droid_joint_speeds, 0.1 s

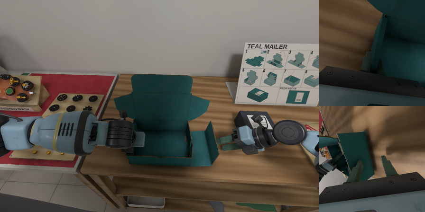R joints 84 56 -83 101 105 -45 26, 485 -177 853, 11 67 -73, 10 -74 -67, 51. L joints 86 41 -91 119 38 -82 89, 463 166 822, 42 5 -91, 12 -99 0, 9. Torso joints 444. Base. Head 9 46. Camera 170 12 1358, 69 11 -72, 16 -99 0

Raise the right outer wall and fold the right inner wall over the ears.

[-0.41, -0.08, 0.31, -0.17, 0.67, 0.21, -0.61, 0.46, 0.00, 0.00, 0.00, 0.00, 0.00, 0.00, 0.00, 1.00, 0.000, 0.000, 0.000, 0.00, 0.00, 0.00]
